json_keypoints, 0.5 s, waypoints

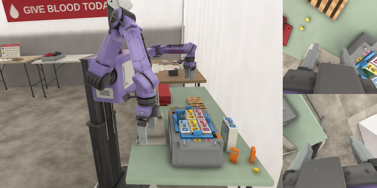R 376 -405 323, 0 0 -100, 0 -100 0, 94. L 420 379 317, 0 0 -100, 64 -77 0, 54. Base. Camera 600 -995 724, -35 86 -36, 93 36 -5
{"right": {"points": [375.8, -405.0, 443.0, 375.8, -347.9, 323.1, 375.9, -461.9, 322.9]}, "left": {"points": [419.4, 379.1, 436.8, 443.3, 351.1, 316.7, 396.1, 407.6, 316.8]}, "base": [0.0, 0.0, 0.000]}

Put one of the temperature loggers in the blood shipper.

{"right": {"points": [375.1, -404.7, 443.4, 375.2, -347.6, 323.4, 375.3, -461.6, 323.4]}, "left": {"points": [418.5, 380.0, 436.9, 442.4, 352.0, 316.9, 395.2, 408.6, 316.9]}, "base": [50.0, 5.9, 0.244]}
